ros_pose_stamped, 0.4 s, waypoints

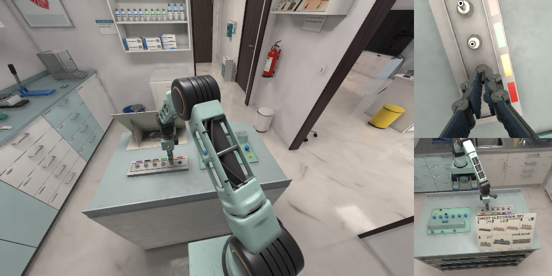R 545 251 926, 0 8 -100, 100 -2 0, 7. Base. Camera 2 122 1572, 72 -11 -68, -16 -99 0
pose: {position: {x: 0.5450, y: 0.2515, z: 0.9261}, orientation: {x: -0.713, y: -0.700, z: -0.028, w: 0.030}}
gripper: {position: 0.0069}
base: {forward: 0.0000, left: 0.0000, turn_left: 0.000}

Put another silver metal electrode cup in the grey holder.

pose: {position: {x: 0.5453, y: 0.2561, z: 0.9222}, orientation: {x: -0.714, y: -0.700, z: 0.004, w: -0.004}}
gripper: {position: 0.0000}
base: {forward: -0.0001, left: 0.0001, turn_left: 0.000}
